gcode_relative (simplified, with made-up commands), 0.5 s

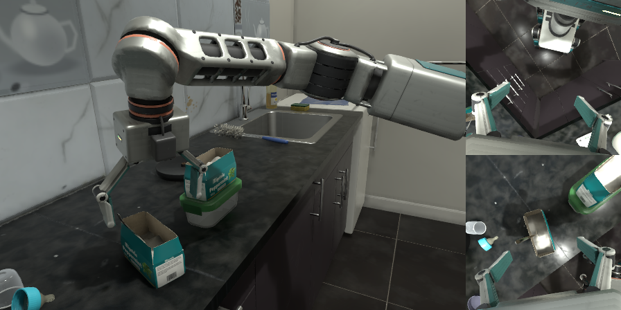R 746 -423 133, 7 -22 -97, -95 -32 1, 144. L 396 -65 321, 0 0 -100, 0 100 0, 144. Camera 748 110 405, -25 -91 -33, -96 28 -4

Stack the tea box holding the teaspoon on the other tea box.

T1 G91 G1 X3.8 Y-3.7 Z-21.2 A-1.2 B-0.4 C3.7 S144.0
T2 G91 G1 X0.0 Y-0.1 Z0.0
